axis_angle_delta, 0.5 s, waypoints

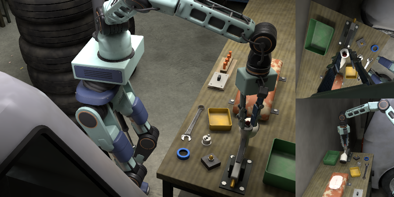R 559 -276 191, 0 -1 -100, -88 -47 0, 28. Base. Camera 495 -1119 899, -23 76 -61, 96 26 -4

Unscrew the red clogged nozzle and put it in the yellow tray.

position: 0.0 0.0 -0.1; rotation: 0.01 -0.01 -1.00 62.9; gripper: 2.9
base: 0.0 0.0 0.0
